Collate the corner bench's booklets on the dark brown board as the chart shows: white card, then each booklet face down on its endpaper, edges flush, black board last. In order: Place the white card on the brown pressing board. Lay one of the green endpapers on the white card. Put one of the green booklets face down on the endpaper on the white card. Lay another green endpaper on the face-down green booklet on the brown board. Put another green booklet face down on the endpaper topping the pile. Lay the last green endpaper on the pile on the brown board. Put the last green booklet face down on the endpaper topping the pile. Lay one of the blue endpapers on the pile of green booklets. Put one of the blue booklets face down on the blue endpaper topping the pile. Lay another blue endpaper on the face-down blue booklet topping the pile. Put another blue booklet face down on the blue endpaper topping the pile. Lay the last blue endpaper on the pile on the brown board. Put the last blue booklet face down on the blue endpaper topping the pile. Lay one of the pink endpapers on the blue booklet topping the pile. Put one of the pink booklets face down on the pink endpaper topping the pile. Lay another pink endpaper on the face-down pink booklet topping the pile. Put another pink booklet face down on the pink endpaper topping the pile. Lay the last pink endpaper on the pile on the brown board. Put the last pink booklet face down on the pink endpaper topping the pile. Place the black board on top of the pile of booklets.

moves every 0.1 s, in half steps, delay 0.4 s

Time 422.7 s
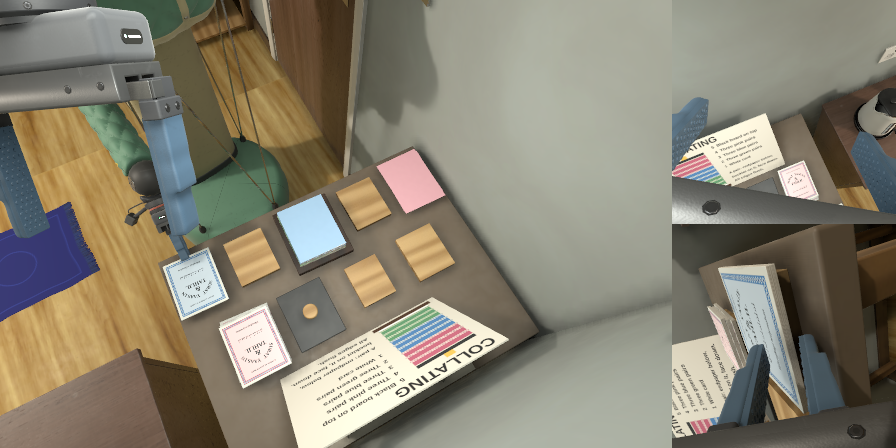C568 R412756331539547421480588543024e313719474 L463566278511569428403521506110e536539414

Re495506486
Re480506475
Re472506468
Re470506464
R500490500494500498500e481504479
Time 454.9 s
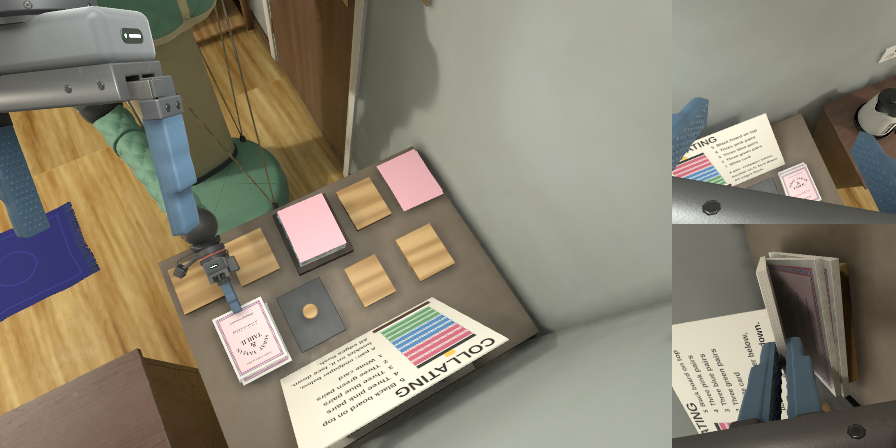C568 R450745297544532416485595528006e342738439 L463566278511569428403521506110e536539414

R509428517485492521500e480506465
R513418521480490527500
R520424533474486538500
R527438544471482548500
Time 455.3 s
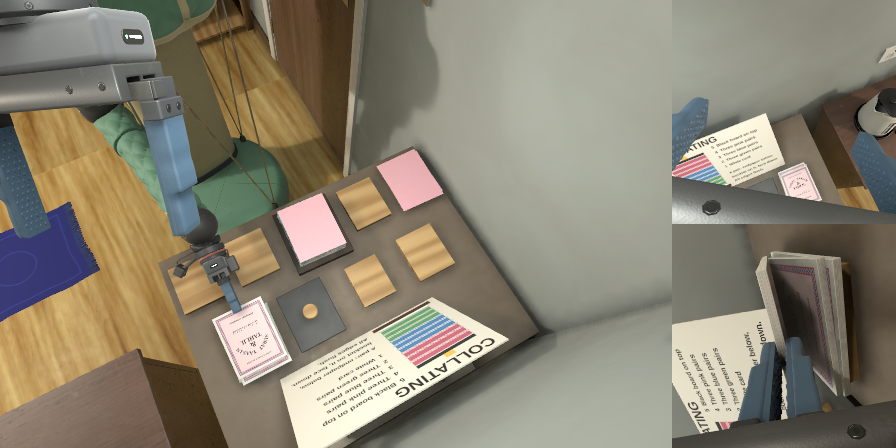C568 R450742297543532416482595527005e341738437 L463566278511569428403521506110e536539414

R534450564464478562500e460502442
R539454576459474575500e458500430
R541458586455472585500e465500422
R544466589453472589500e479500419
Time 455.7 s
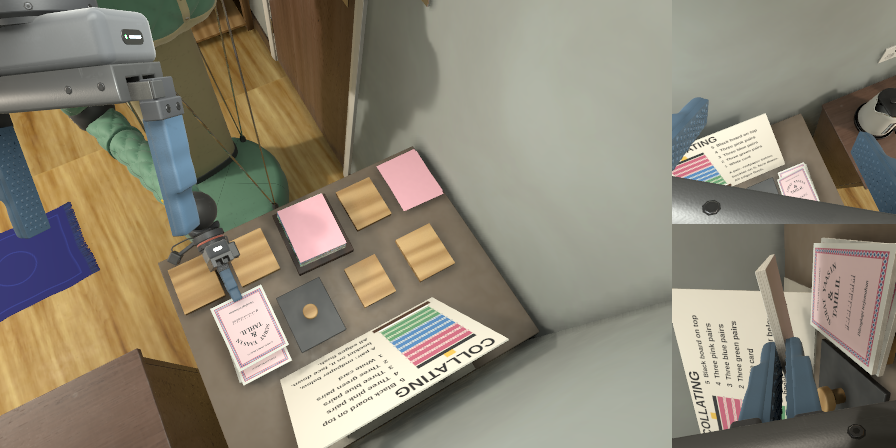C568 R452729301543530415464592513005e337738432 L463566278511569428403521506110e536539414

R544472591452472591500e489502419
R543482586453474589500e501500426
R541494582455474589500e510500431
R541504578457474587500e516500437
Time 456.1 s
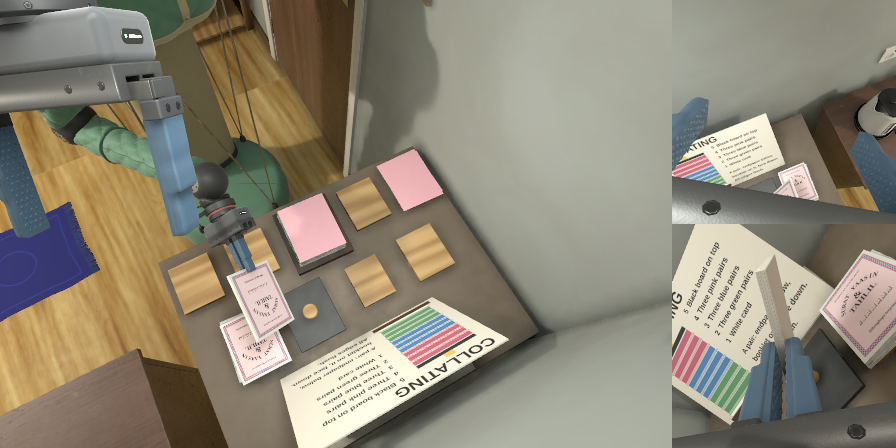C568 R461719319543527414419553476005e327738417 L463566278511569428403521506110e536539414

R539516578455474589500e520500441
R539522578454474591500e529500446
R539526576454474591500e533500452
R536528572457476587500e538502462
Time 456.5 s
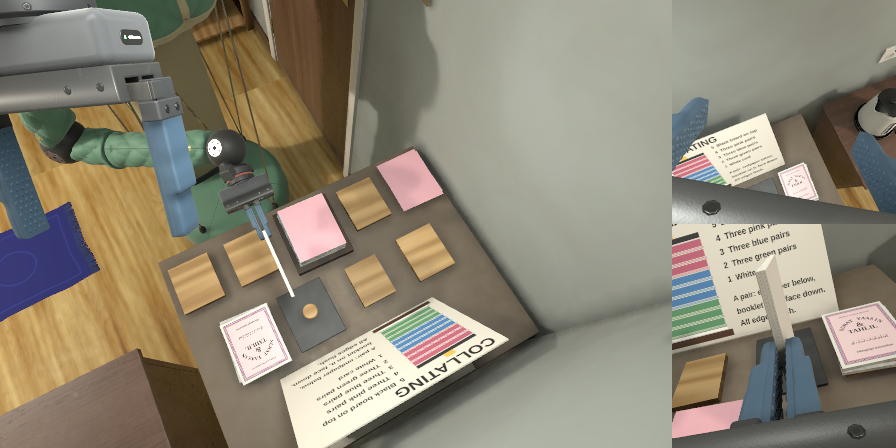C568 R469716336542526413413484453005e327738404 L463566277511569428403521506110e536539414

R534528566461478581500e540502467
R530528560464480572500e538502474
R525524549470484560500e533500480
R518516537477488546500e527500486
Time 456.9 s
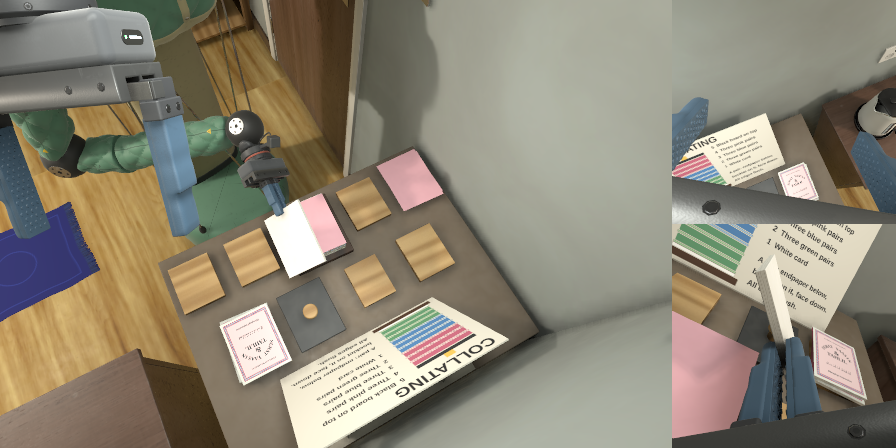C568 R477721351542524412454422457005e332738395 L463566277511569428403521506110e536539414

R509508521488494527500
hold
hold
hold
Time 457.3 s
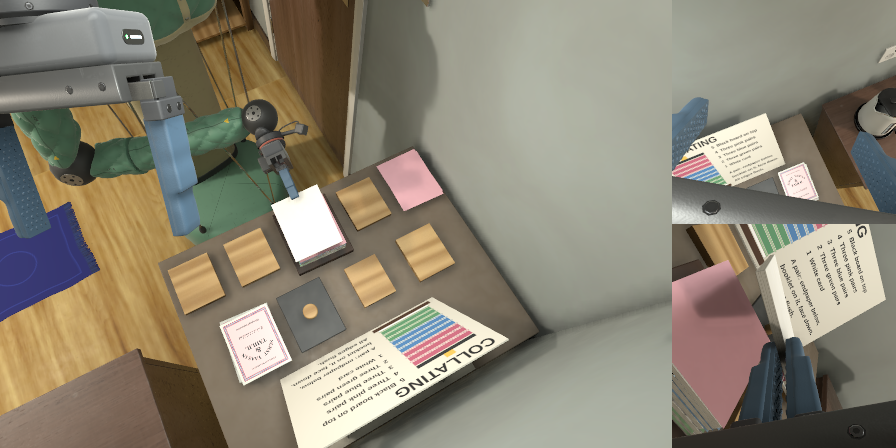C568 R483727363541522412502403476005e338738391 L463566278511569428403521506110e536539414

hold
hold
hold
R498500500
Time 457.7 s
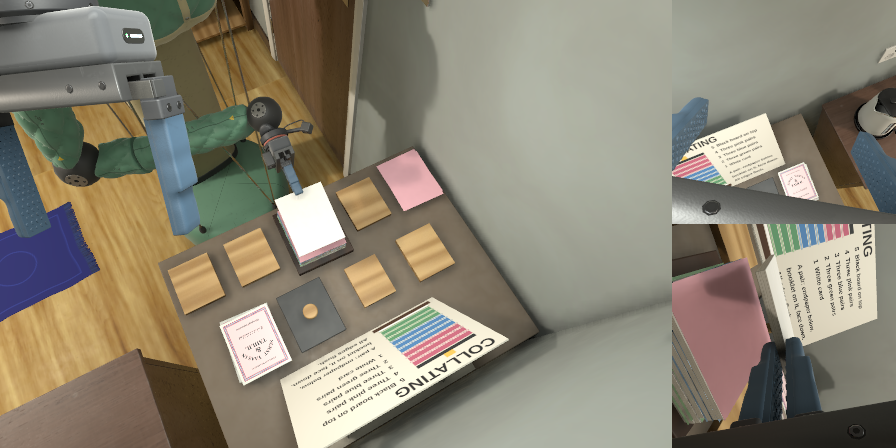C568 R483728364541523412510403479005e339738391 L463566278511569428403521506110e536539414

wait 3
R500512504494498496500
R500526506490498495500
R498536506488500495500
R498538504490500497500
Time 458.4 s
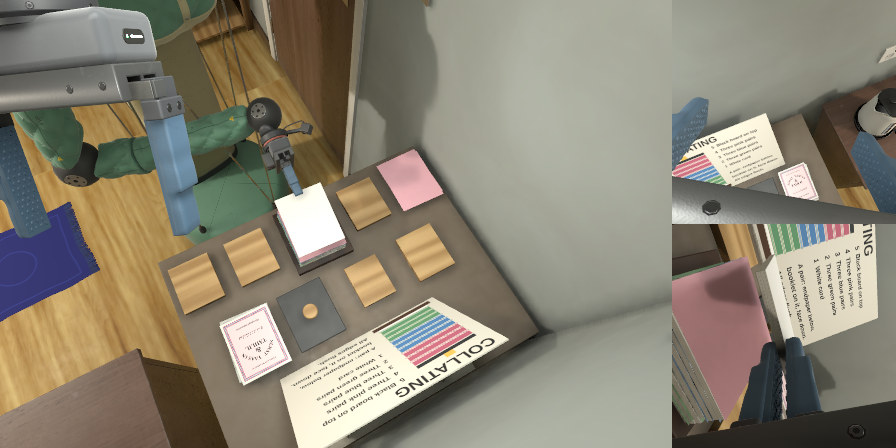C568 R483728364541523412510403479005e338738391 L463566278511569428403521506110e536539414

R498534504
R498524502
R500512502
hold
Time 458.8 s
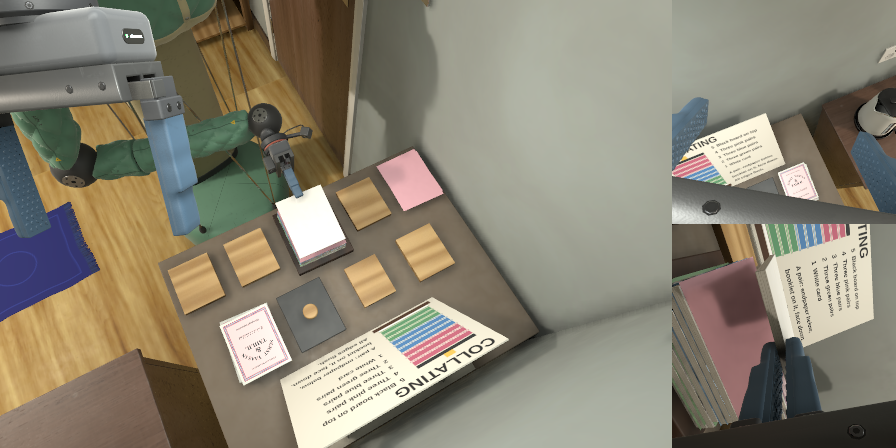C568 R483734365542515411507401486005e336738391 L463566278511569428403521506110e536539414

hold
hold
hold
R498498502500500500514
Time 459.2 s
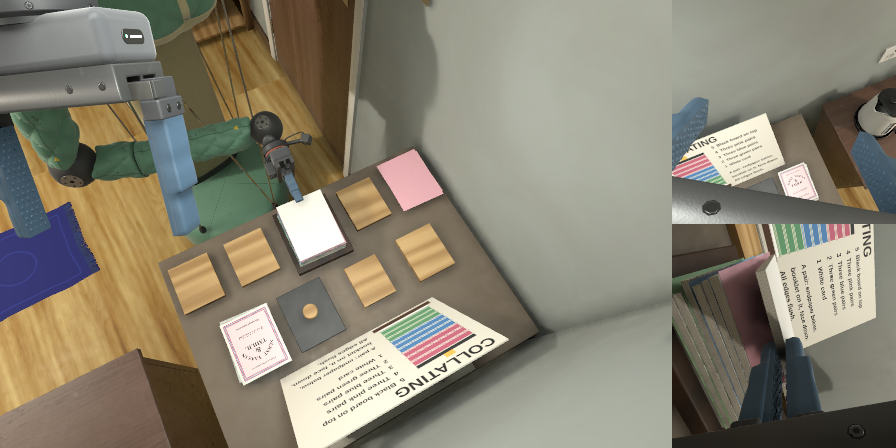C568 R483739365542514411506401488005e336738391 L463566278511569428403521506110e536539414

R498498502500500500509
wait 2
R500498502508500504500e510500497
R500500504525500511500
R498502504539500518500
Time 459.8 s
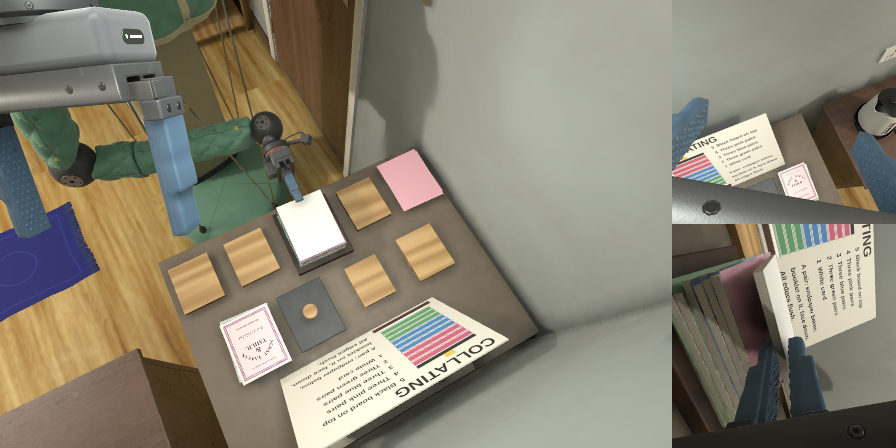C568 R483739365542514411506401488019e336738391 L463566278511569428403521506110e536539414

R496504506545500521500
R495502512541500520500
R491498523529500512500e519504519
R489484523519500509500
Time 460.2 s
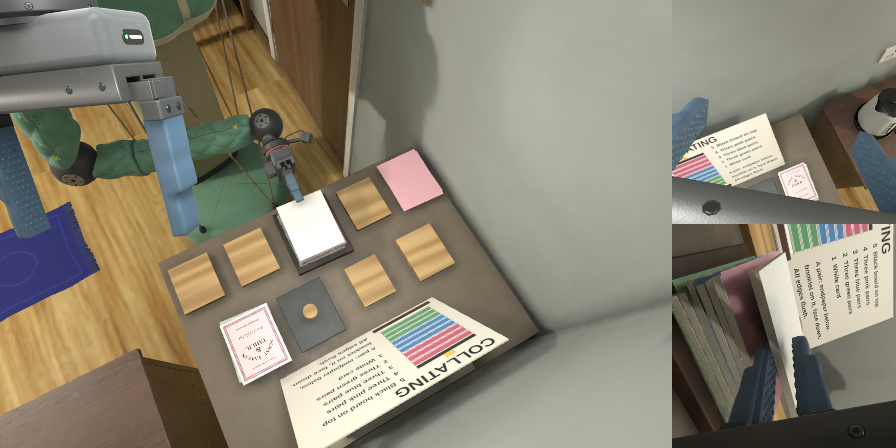C568 R483740365541531414513405472014e337739394 L463566277511569428403521506110e536539414

R493462514517500509500
R496444506519500509500
R500436502516502507500
R500450502510502505500
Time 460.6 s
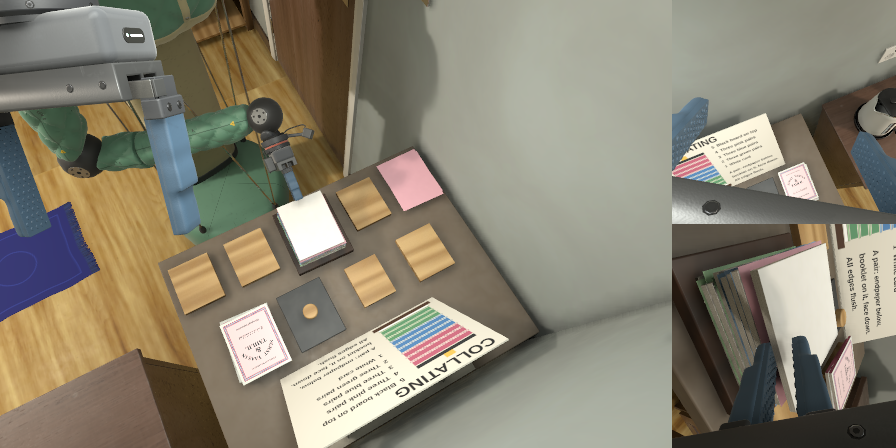C568 R482739368536553424523415452014e339739399 L463566278511569428402521506110e536539414

R500472502
R498492502502500500500
hold
R498498500500500500500
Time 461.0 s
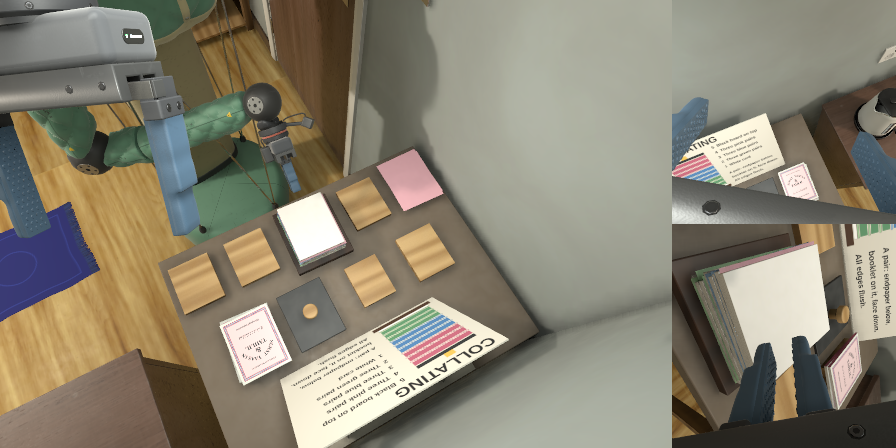C568 R481729369533563430527422443014e344740401 L463566278511569428403521506110e536539414

Re506498474
Re509496445
Re509492425
R500498502e511488423
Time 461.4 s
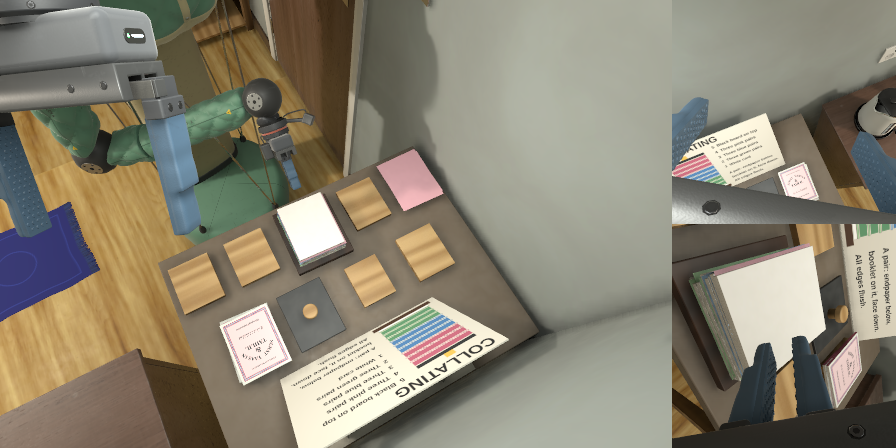C568 R481727369533564431527423442014e347740402 L463566278511569428403521506110e536539414

Re511486423
Re514484427
R500498502500500500540e516484429
R522496507508498502540e535490456
